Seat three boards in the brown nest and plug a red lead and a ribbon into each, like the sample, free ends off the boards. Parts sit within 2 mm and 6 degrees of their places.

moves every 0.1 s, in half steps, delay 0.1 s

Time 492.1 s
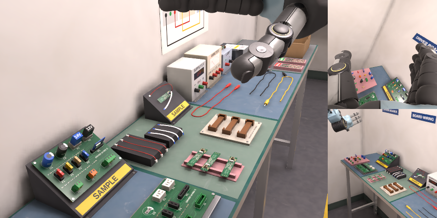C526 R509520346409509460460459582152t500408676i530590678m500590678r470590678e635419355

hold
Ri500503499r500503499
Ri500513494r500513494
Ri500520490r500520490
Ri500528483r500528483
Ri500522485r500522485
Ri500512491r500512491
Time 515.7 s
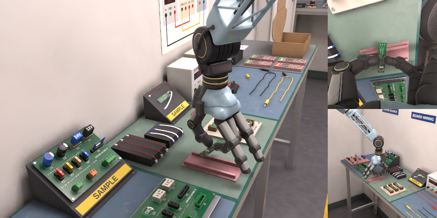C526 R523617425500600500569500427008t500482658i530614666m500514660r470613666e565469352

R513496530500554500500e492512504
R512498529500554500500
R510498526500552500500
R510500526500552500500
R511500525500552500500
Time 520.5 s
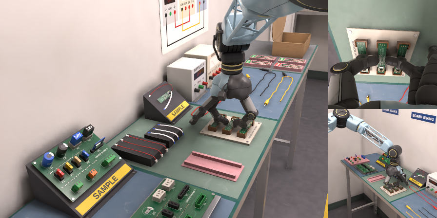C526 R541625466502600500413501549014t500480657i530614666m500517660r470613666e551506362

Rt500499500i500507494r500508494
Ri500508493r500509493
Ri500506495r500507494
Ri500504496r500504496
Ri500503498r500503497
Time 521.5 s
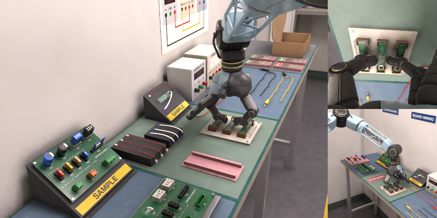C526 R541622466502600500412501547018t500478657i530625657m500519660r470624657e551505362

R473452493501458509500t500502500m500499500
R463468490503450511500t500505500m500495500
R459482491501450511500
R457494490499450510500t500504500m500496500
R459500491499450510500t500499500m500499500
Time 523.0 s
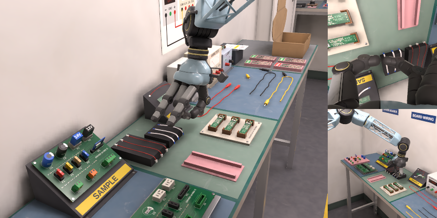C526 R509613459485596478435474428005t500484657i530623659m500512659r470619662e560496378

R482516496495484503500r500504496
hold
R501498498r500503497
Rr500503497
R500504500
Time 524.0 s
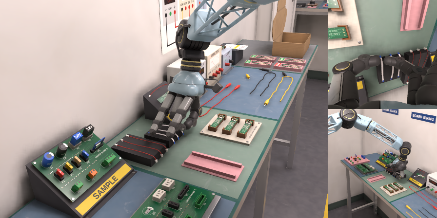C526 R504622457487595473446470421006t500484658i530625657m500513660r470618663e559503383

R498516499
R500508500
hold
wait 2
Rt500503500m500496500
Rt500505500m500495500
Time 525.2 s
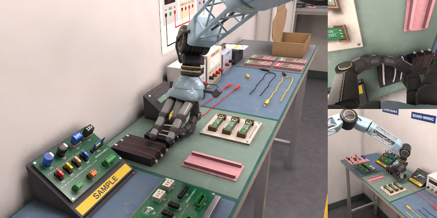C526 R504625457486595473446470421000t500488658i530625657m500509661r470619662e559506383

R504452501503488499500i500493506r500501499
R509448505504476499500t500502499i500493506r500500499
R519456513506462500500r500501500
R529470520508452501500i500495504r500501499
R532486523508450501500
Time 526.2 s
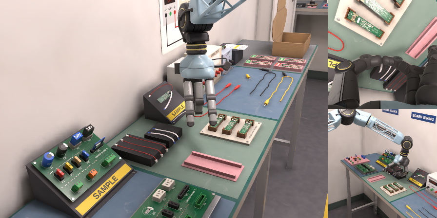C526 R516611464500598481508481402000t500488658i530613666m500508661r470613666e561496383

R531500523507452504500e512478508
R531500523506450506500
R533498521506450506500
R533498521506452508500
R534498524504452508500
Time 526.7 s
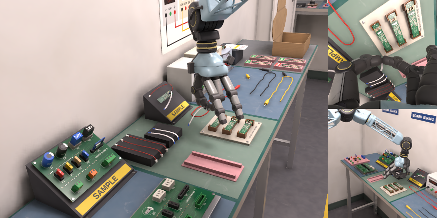C526 R525612470502599487553488416000t500488658i530610668m500508661r470611668e565490385

R539504528504450508500
R539512528501450509500
R534522524502462507500
R521532513501478503500
R507530504
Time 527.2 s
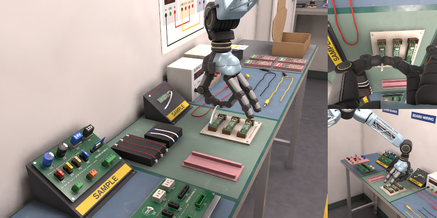C526 R534613477499600490583495444000t500488658i530610668m500508661r470611668e571486391

R500516500500498500500
R500502500
hold
hold
hold
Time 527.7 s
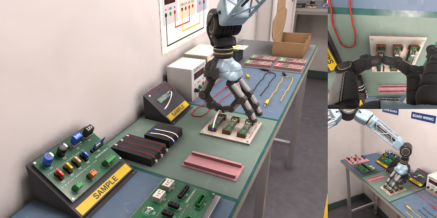C526 R535618478499600490587496450000t500488658i530610668m500508661r470611668e570488393

hold
hold
hold
hold
R498508499
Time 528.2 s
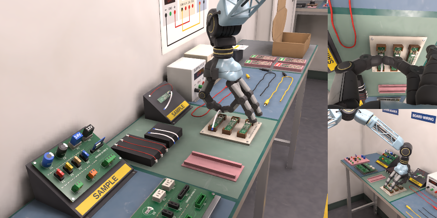C526 R535618478499600491587496450000t500488658i530610668m500508661r470611668e570488393

R496516499499498497500
R496516499
R498512499500500500500
R502508501
R502506501
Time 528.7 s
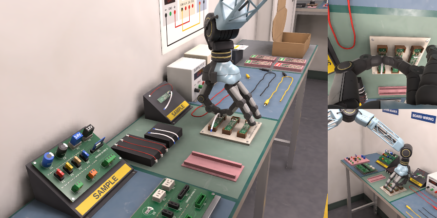C526 R535621478500600490587495451000t500488658i530610668m500508661r470611668e569490393

R500504500503500499500
hold
R498500499505500497500
R498500499508500496500
R499500497510498495500
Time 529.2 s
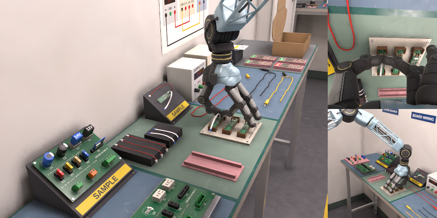C526 R535622478501600492587495450000t500488658i530610668m500508661r470611668e568491392

R501500498513498494500
R501500498515500492500
R499500497516500490500
R498500499516498490500
R498500499516498490500
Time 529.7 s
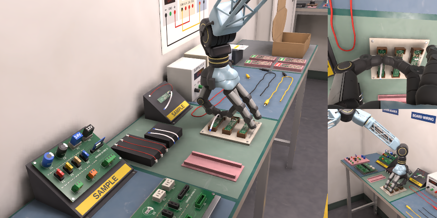C526 R535622478507600504587496451000t500488658i530610668m500508661r470611668e564491384

R500500500510500495500e489504475
hold
hold
hold
hold
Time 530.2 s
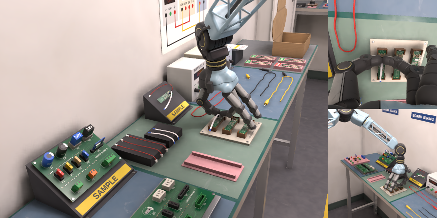C526 R535622478511599511587496451000t500488658i530610668m500508661r470611668e561492379

hold
R500502500499500502500t500504498i500501499m500494497r500501499
R500506500496500505500t500507496i500499500m500489493r500499500
R502508501494500506500t500511494i500496502m500483489r500496502
R501510503492500504500t500512492i500492505m500480487r500492505
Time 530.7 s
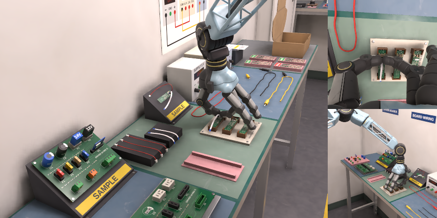C526 R535622478510599511587496451000t500488658i530610668m500508661r470611668e562492380

R500512500493502502500i500493504
R500514500495502503500i500492504r500492504
R502514501494500504500t500512493i500492504r500492505
R500514500494500504500
R500510500497500501500r500492505
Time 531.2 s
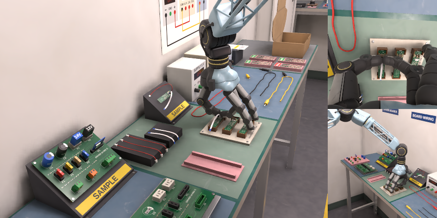C526 R535622478506600505587497451000t500488658i530602672m500508660r470606670e564491384

R500506500502502501500r500494503
R500506500502502501500t500509495i500502499m500486491r500499500
Rt500502498i500511494m500497496r500506496
Rt500497500i500521487m500504499r500518487
Rt500496500i500514491m500505500r500518487
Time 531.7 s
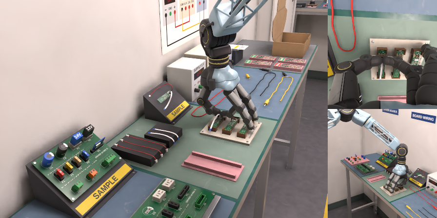C526 R535622478506600504587496451000t500488658i530603672m500509660r470607670e564491384

Ri500515489m500505501
R500502500t500495502i500506495m500505502
R500498500i500505496m500502500
R500496500i500504496
Rt500500501m500499500
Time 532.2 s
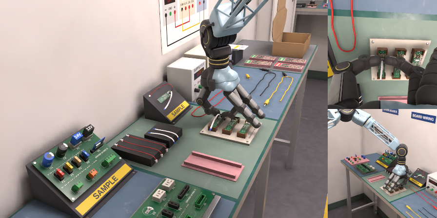C526 R535623478506600504587497450007t500484658i530622659m500514660r470625657e564491384

Rt500501500
Ri500504496
hold
R500496500
R499480497
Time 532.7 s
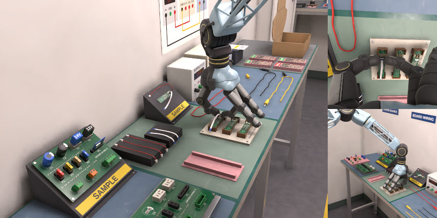C526 R535622478506600504587497450007t500484658i530621660m500514660r470625657e564491384

R495460496500506500500
R482456486499524497500
R468464475496540494500
R461480472494548494500
R462492473494552494500e487528496
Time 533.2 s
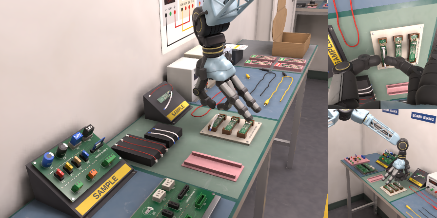C526 R530613474509600501574494433006t500484658i530621660m500514660r470625657e563489380

R466498474491552495500e489530501
R466500474490550497500e490530505
R466502474492550498500e491528508
R468500477492550498500
R469500477490550499500
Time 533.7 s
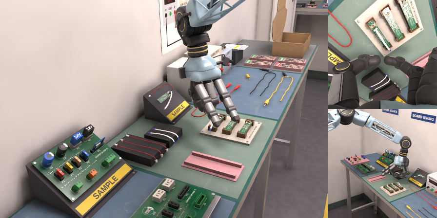C526 R520613467510599489533486407006t500484658i530621660m500514660r470625657e560497379

R469500477489550501500
R472502476491550501500
R470500476491550501500
R468500475491550503500
R468500475492550504500
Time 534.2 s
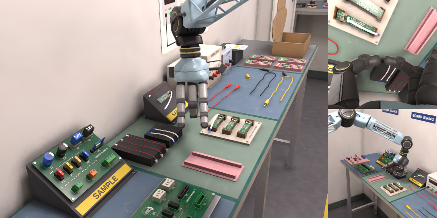C526 R511613460502597477487478403006t500484658i530621660m500514660r470625657e559501381

R466502470492550504500
R462504467492548504500
R469514473494540504500
R477522480496528505500
R487516489497514503500
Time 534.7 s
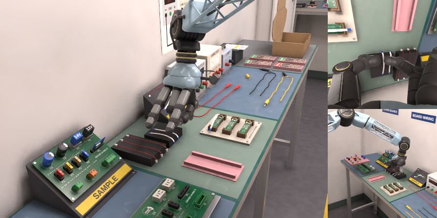C526 R502615452488596473449471419006t500484658i530621660m500514660r470625657e558500378

hold
hold
hold
R502516494
R504530489
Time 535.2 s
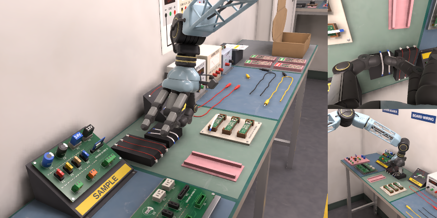C526 R501616452486595473446470421006t500484658i530621660m500514660r470625657e557501377

R501534490
R497530495
R498524499
R499518502
hold
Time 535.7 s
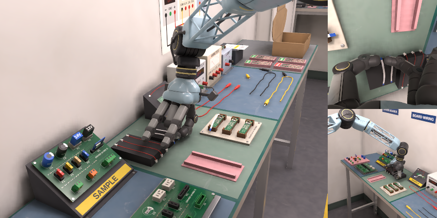C526 R500624450486595473446470421006t500484658i530621660m500514660r470625657e556505377

hold
hold
hold
R500500500t500503500i500503497m500496500
Rt500505500m500495500
Rm500495500
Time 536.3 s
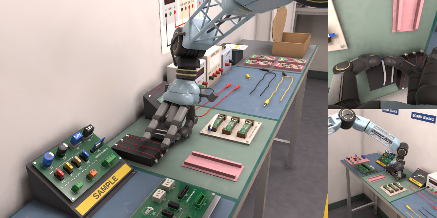C526 R500625450486595473446470421004t500485658i530621660m500512660r470625657e556506377

Rt500505500i500504496m500496500
R500492500t500500499m500498499
R500482500t500501499i500502498m500496498r500497503
R503464499503496499500t500502498i500499500r500495504
R506446500503488499500i500499501r500494505
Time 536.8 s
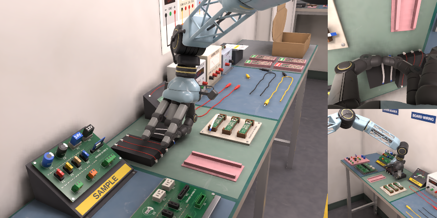C526 R501623450486595473446470421000t500488658i530619662m500509660r470623658e556505377

R517444506504476499500r500495504
R532456517508460501500i500501499r500494505
R543474522511452499500t500502499r500494504e510474503
R546488526511450499500
R547498524510450501500i500498502
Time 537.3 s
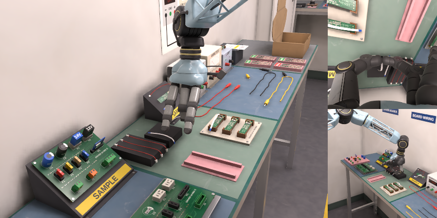C526 R507612453493597476470476408000t500488658i530617664m500509660r470615665e558496375

R545500523510450501500i500497502r500497502
R545498523510450503500
R543498522510450503500i500499501
R544502521510450503500i500498501
R542500520509450505500i500498501
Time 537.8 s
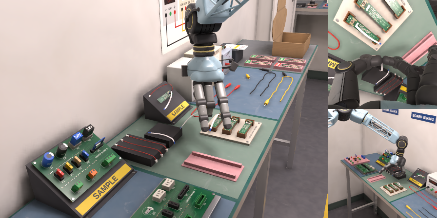C526 R521611460500599485522485404000t500488658i530615665m500509660r470610668e561491376

R543498522506450506500i500500499
R546498526506452506500i500498501
R547500524506452508500
R549500522506450508500
R554502528505450510500
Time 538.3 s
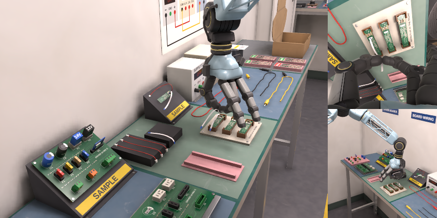C526 R533611466499600491565494424000t500488658i530611667m500509660r470610668e566483379

R556510529503450509500
R547518524502460507500
R527530513501478504500
R509528505499492502500e506508521
Re503504509
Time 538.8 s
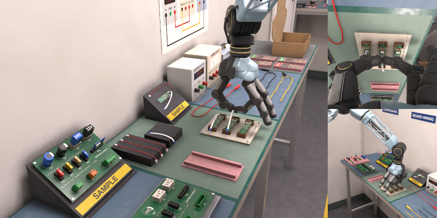C526 R545617472495600493587501450000t500488658i530610668m500509660r470610668e573478388

R502502501
hold
hold
hold
hold
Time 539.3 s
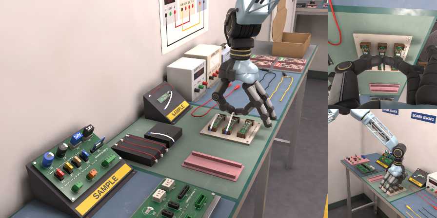C526 R545618472495600492587501451000t500488658i530610668m500509660r470610668e573478389

hold
R499510502501500498500
R499518502499498496500
R497518501
R500512500
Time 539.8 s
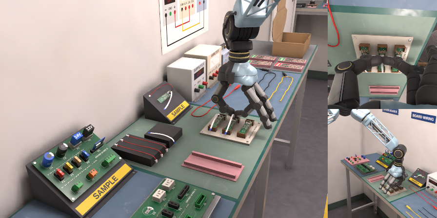C526 R545620472497600492587499451000t500488658i530610668m500509660r470610668e572480389

R502508501
R500506500
R500504500
R501502498503500499500
R500500500506500496500
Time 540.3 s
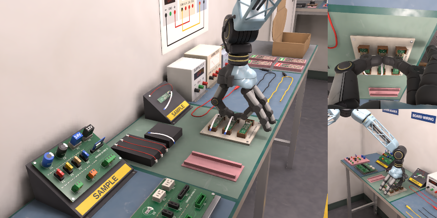C526 R545622472497600492587499451000t500488658i530610668m500509660r470610668e572482390

R498500499508500494500
R499500497510500495500
R501500498513500494500
R503500499515500492500
R498502499516500490500
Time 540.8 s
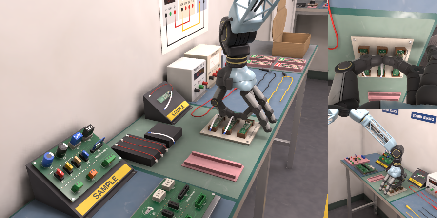C526 R545622472502600501587499451000t500488658i530610668m500509660r470610668e568482384

R498500499516500490500
R498500499515500492500
R500498500510500495500
hold
R500500500
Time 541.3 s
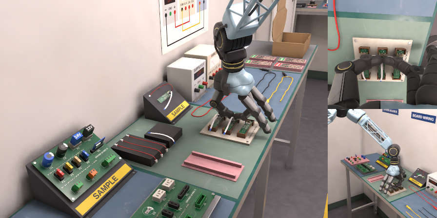C526 R545622472509599513587499451000t500488658i530610668m500509660r470610668e563485374

hold
hold
hold
hold
hold
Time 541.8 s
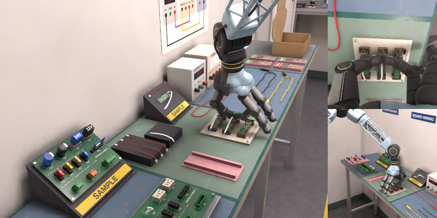C526 R545622472509599513587499451000t500488658i530610668m500509660r470610668e563485374

hold
R502504501499500504500t500503498i500501499m500495497r500501499
R502506501496500507500t500507496i500500501m500489494r500499500
R501506503494500506500t500510494i500496502m500483490r500496502
R501508503494500504500t500512493i500493505m500481488r500493504
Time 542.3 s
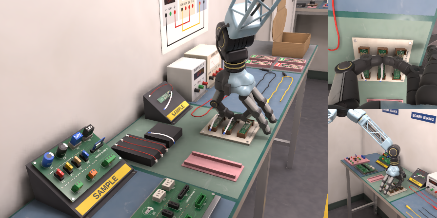C526 R545623472506599511587500451000t500488658i530612668m500509660r470610668e564484376

R500510500494500504500i500495503r500493504
R500512500i500493504r500493504
R500512500495500503500i500496502r500494504
R500512500493500502500i500496502r500494503
R500508500496500501500i500496502r500494503
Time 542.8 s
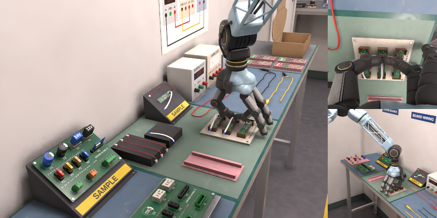C526 R545623472502600507587501451000t500488658i530602673m500509660r470600674e566482380

R500504500501500498500r500496502
Rt500508495i500504498m500486491r500506497
R500504500t500501498i500516490m500496497r500519489
Rt500497500i500516490m500504500r500522487
Rt500496500i500516489m500505500r500516489
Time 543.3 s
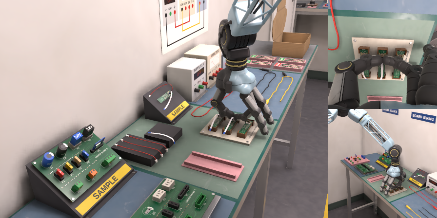C526 R545622472503600506587501451000t500488658i530605672m500509660r470603672e566483380

Rt500496501i500513489m500506501r500513490
Rt500496501m500505501r500506495
Rt500498500m500502500r500508493
Ri500505496r500503497
R500496500m500499500
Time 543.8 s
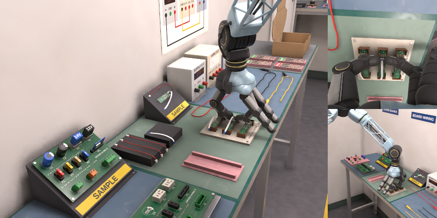C526 R545623472503600506587501451008t500484658i530620661m500515660r470624657e566483380

R500494500
hold
Rt500500501
hold
hold
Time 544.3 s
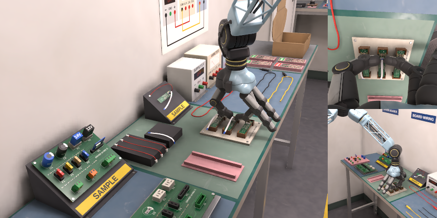C526 R545622472503600506587501451007t500484658i530623658m500514660r470624657e566482380

hold
hold
hold
hold
hold
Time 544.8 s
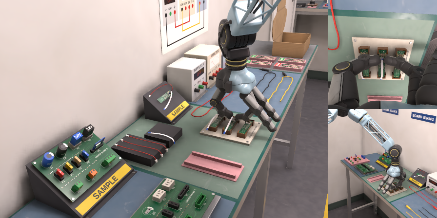C526 R545622472503600506587501451007t500484658i530623658m500514660r470624657e566482380

hold
hold
hold
R500478500
R495458496500506500500
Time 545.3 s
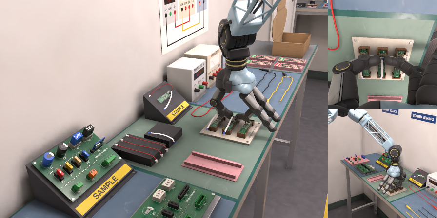C526 R545622472503600506587500451007t500484658i530623658m500514660r470624657e566482380

R473454485499524497500
R452464474496542494500
R443480469492550493500
R447492470492552493500e475540486
R450500473491552495500
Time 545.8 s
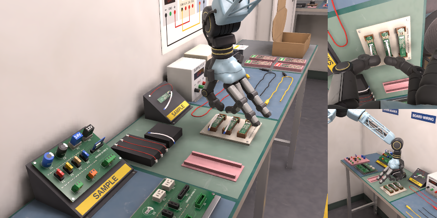C526 R536613467507600502571496429007t500484658i530623658m500514660r470624657e563484372

R452502474491550495500
R455500477490550497500
R457500478490550499500
R457502476490552499500
R457502476490552499500
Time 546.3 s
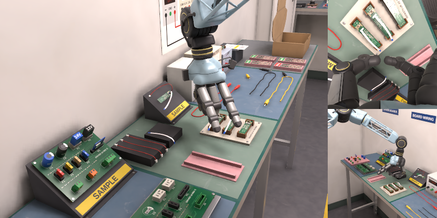C526 R522613460509599488524486404007t500484658i530623658m500514660r470624657e558494372

R457500476489550501500
R457500478491550503500
R456500475490552505500
R452500472490552505500
R450502471490550505500
